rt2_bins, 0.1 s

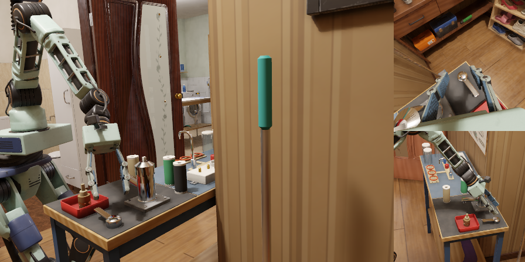R 593 -322 95, 42 -49 -76, -75 -66 1, 63. Camera 1028 -974 365, -28 94 -17, 96 28 -5

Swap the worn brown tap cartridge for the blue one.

0 128 127 121 128 128 128 138
